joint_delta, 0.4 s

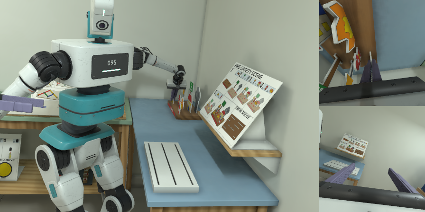R joints -30 33 79 113 -45 91 -63, 276 -421 344, 70 71 -7, 71 -68 21, 128. L joints 95 128 -114 66 -117 66 -94, -110 845 56, -37 34 -87, -68 -73 0, 4. Torso joints 327. Base. Camera 1070 -884 639, -57 77 -29, 78 62 9

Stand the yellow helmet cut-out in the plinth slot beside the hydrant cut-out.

L501500498500500499501518 B500500500
